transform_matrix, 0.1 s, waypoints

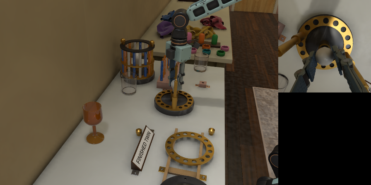R 610 227 114, 0 1 -100, -95 31 0, 37. Base. Camera 98 1124 669, 54 -67 -51, -78 -62 0
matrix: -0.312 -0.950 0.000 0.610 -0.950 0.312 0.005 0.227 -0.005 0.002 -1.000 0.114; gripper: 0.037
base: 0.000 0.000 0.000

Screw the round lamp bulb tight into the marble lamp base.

matrix: -0.734 -0.679 0.003 0.610 -0.679 0.734 0.001 0.227 -0.002 -0.001 -1.000 0.112; gripper: 0.036
